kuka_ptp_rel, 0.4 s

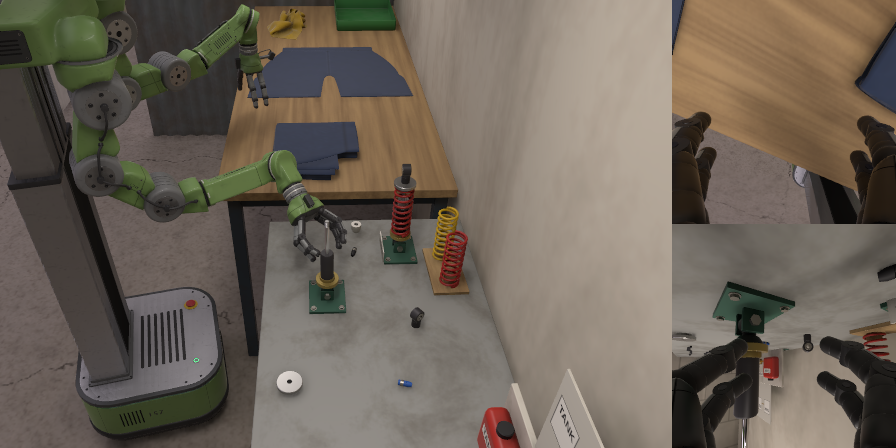R joints -13 -16 48 63 -25 -103 22, 535 -313 89, 31 -79 -52, 93 37 -1, 64, tips 18 -40 147, 18 40 147, -18 40 147, -18 -40 146. L joints 32 -6 84 32 124 143 -166, 465 440 161, 0 0 -100, 23 -97 0, 126, tips 18 74 147, 18 -74 147, -18 -74 147, -18 74 147. Torso joints 640. Base. Camera 270 -1363 1038, 21 75 -63, 97 -26 1

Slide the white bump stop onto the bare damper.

R: PTP_REL {A1 -5.13, A2 2.98, A3 -1.21, A4 -1.51, A5 -0.47, A6 16.20, A7 -17.11}
R: GRIP(64.1)
L: PTP_REL {A1 0.03, A2 -0.12, A3 0.12, A4 0.05, A5 -0.01, A6 0.03, A7 -0.05}
